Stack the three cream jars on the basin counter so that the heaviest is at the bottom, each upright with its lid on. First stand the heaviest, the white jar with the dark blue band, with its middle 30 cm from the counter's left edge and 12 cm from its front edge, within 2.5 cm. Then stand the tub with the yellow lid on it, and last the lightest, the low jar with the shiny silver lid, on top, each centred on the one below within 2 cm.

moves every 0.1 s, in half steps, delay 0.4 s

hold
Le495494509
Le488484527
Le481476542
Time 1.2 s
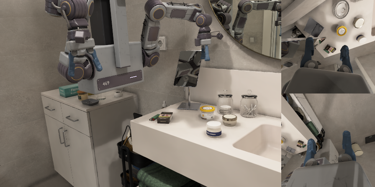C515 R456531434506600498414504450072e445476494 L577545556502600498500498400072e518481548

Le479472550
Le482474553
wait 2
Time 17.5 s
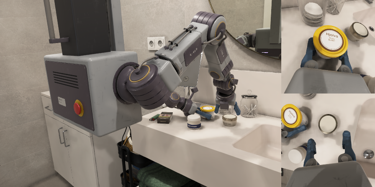C515 R585594498524585547588500453072e548505434 L573607530589545499499500400062e479542526

hold
L498484496500502500500
L495464493
L489434485500506500500
L481414476500508500500e485410511
L465410455500512500500
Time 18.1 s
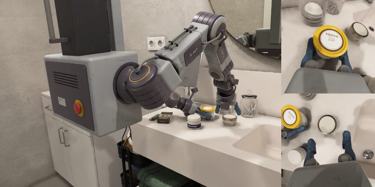C515 R586594498525585547588500453072e548505434 L573607530589545499499500400062e479542526

L449420437500514500500
L431446420500514500500
L422472409500512500500
L423492411500512500500
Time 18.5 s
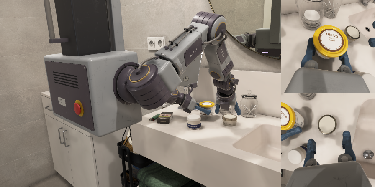C515 R586594498525585547588500453072e548505434 L572599528589546497497500400062e477533528

L431504417500510500500
L446512434
L461518452
L478516474
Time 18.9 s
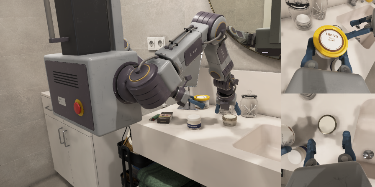C515 R586594498525585547588500453072e548505435 L562589517589545491490500400062e473519529

hold
L495504496500502500500
L498502499
hold
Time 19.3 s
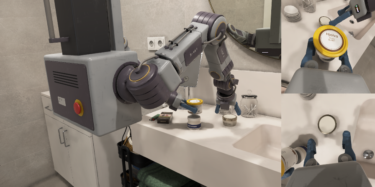C515 R585594498525585547588500453072e548505435 L553590505588546488486501401062e471516530

hold
L500506500
L500510500
L500512500
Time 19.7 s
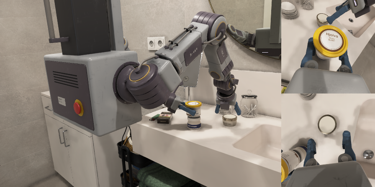C515 R586594498525585547588500453072e548505435 L551592504588546487485500401062e471517530

L500510500500500500510
hold
L500504500
hold
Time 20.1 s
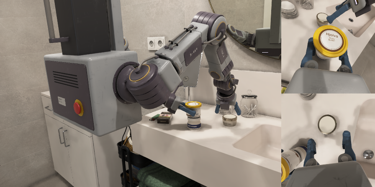C515 R585594498525585547588500453072e548505435 L551592504588546487485500401062e472518530

hold
hold
hold
R505516509 L485492503e492484501
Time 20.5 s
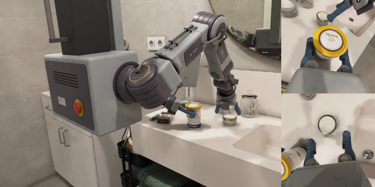C515 R586594498525585547588500453072e548505435 L551594504588546487485500401071e472519530

R509534520 L468482504
R514554533 L447474508
R518564538 L431468511499500502500
R518562535500500500500 L415468512500500513500
R514550527500500500484 L400468514502500523500
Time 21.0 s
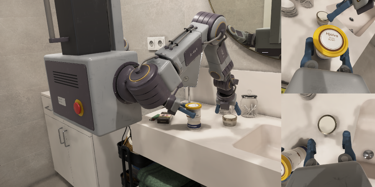C515 R586595498525585547588500453072e548505435 L551594504588546487485500401072e472519530

R509534518 L392470514503500531500
R505518509 L395474514503500534500
R503508505 L410478511504500529500
L433484509502500523500
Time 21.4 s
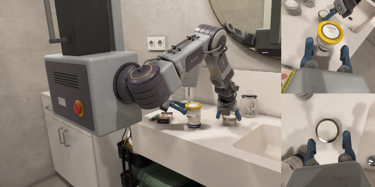C515 R588604503525585547588500453072e550515440 L541589505587547487485500401072e465512532

L456492505501500514500
hold
R500502500500500500496
hold
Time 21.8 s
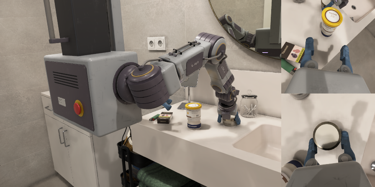C515 R590608505525585547588500453061e551520442 L525584508579561488485500401072e454499531

hold
hold
hold
R497482500500498500500
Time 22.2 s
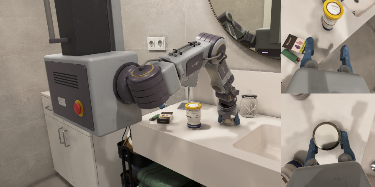C515 R590608505525585547588500453060e551520442 L519583508575565489485499401072e450495530

R494460501500496500500
R489424501500492500500
R483398499500488500500
R470382499500484500500
R454380496500482500500
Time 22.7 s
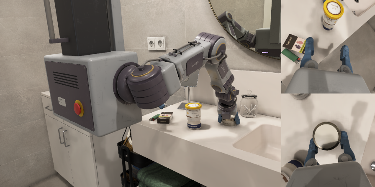C515 R589607505525585547589500454059e551520441 L519584508575565489485499401072e450495530

R429392495499480502500
R407410493499480502500
R386438491499480502500
R373462491500482500500
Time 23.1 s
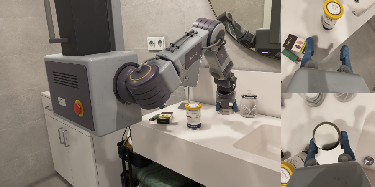C515 R586591505522585549591500459059e549509438 L519583508575565489485499401072e450495530

R373484491500482500500
R383500491499486502500
R408512492499490502500
R433520494
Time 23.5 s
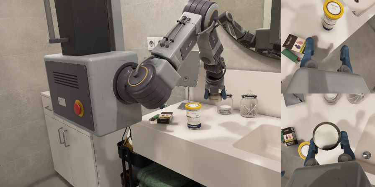C515 R572578504517585551595500469059e542496432 L519583508575565489485499401072e450495530

R460518495500496500500
hold
hold
hold
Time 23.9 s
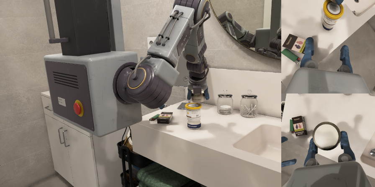C515 R554578503513585551597500476059e536490431 L519583508575565489485499401072e450495530

hold
hold
R500506500
R500512500
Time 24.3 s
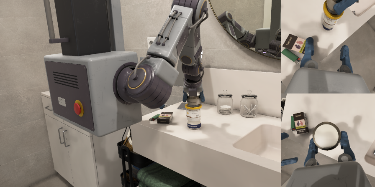C515 R551579503512585552597500477059e534489432 L519583508575565489485499401072e450495530

R499514502
R499512502500500500513
hold
hold
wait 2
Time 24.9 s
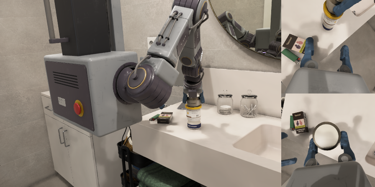C515 R550581503512585552597500477059e535490433 L519583508575565489485499401072e450495530

hold
hold
hold
R499482489
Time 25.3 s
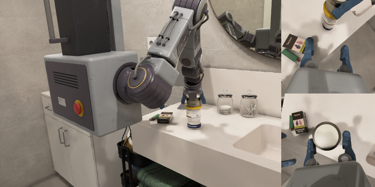C515 R550582503512585552597500477072e535491433 L519583508575565489485499401072e450495530

R495462475
R490442458
R486432444
R482426425
R479428410499500502500e485454386
R481440414e498470387
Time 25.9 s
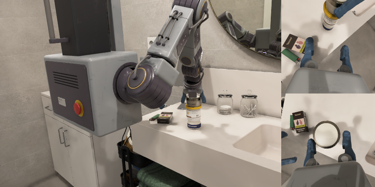C515 R550579501512585552597500477072e534489431 L519583508575565489485499401072e450495530

R482456431e509486401
R487474456e510496435
hold
hold
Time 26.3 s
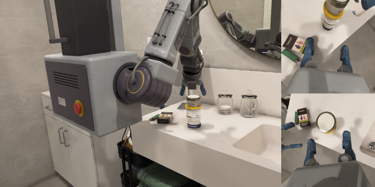C515 R548568491513585552597500477072e531481417 L519583508575565489485499401072e450495530

hold
hold
hold
hold
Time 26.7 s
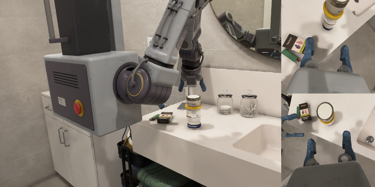C515 R545562482512585552597500477072e532479405 L519583508575565489485499401072e450495530

hold
hold
hold
hold
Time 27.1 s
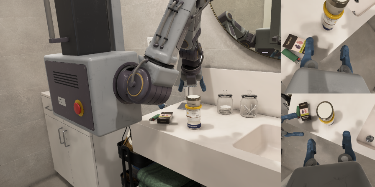C515 R545562482512585551597500477072e532479405 L519583508575565489485499401072e450495530

hold
hold
hold
hold
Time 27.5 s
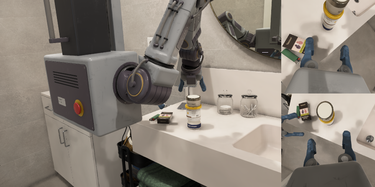C515 R545562482512585551597500477072e532479405 L519583508575565489485499401072e450495530

done
